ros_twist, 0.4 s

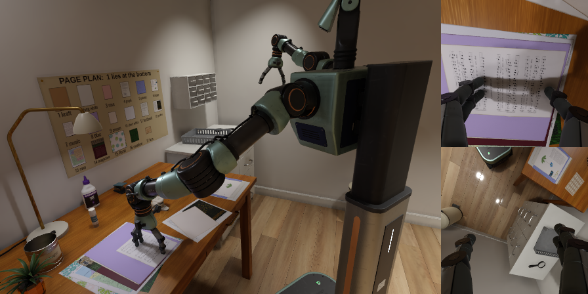R 691 -272 518, 10 13 -99, 46 88 16, 126, tips 0 -75 146, 12 74 147, -12 74 147. L 329 651 17, 0 0 -100, -84 -54 0, 101, tips 0 59 146, 12 -58 146, -12 -59 146. Base. Camera -435 744 640, 83 -46 -33, -50 -86 -6

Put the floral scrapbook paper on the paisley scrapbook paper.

right_twist: {linear: {x: 0.000, y: 0.000, z: 0.000}, angular: {x: 0.00, y: 0.00, z: 0.00}}
right_gripper: {position: 0.126}
right_thumb: {thumb_x: 0.000, thumb_y: 0.000, thumb_z: 0.000}
right_index: {index_x: 0.000, index_y: 0.000, index_z: 0.000}
right_middle: {middle_x: 0.000, middle_y: 0.000, middle_z: 0.000}
left_twist: {linear: {x: 0.000, y: 0.002, z: -0.002}, angular: {x: 0.01, y: -0.02, z: 0.00}}
left_gripper: {position: 0.069}
left_thumb: {thumb_x: 0.000, thumb_y: -0.027, thumb_z: 0.000}
left_index: {index_x: 0.000, index_y: 0.045, index_z: 0.000}
left_middle: {middle_x: 0.000, middle_y: 0.041, middle_z: -0.001}
cmd_vel: {linear: {x: 0.000, y: 0.000}, angular: {z: 0.000}}
